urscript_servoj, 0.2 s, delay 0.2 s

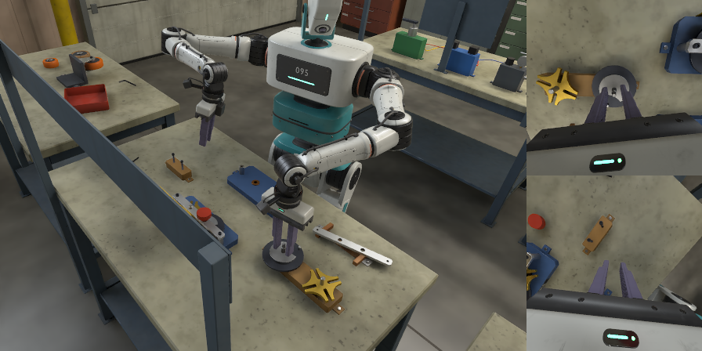R joints 101 50 -95 124 91 -98 -33, 380 -230 117, 6 -19 -98, -96 -29 0, 27. L joints 95 30 -103 63 98 -83 30, 591 236 62, 0 1 -100, -4 -100 -1, 30. Torso joints 374. Base. Camera 1233 588 862, -66 -44 -61, -58 82 3
servoj([1.7548, 0.8652, -1.6639, 2.1618, 1.5871, -1.7089, -0.5818]) # right
rq_move(202) # right
servoj([1.6501, 0.5166, -1.7900, 1.0980, 1.7100, -1.4445, 0.5206]) # left
rq_move(196) # left
set_torso([0.374])
set_base([0.000, 0.000, 0.0000])

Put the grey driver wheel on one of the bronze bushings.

servoj([1.7867, 1.1379, -1.6405, 2.0233, 1.6730, -1.6902, -0.6107]) # right
servoj([1.6388, 0.5151, -1.7904, 1.0951, 1.7040, -1.4337, 0.5199]) # left
rq_move(255) # left
set_base([0.000, 0.000, 0.0001])
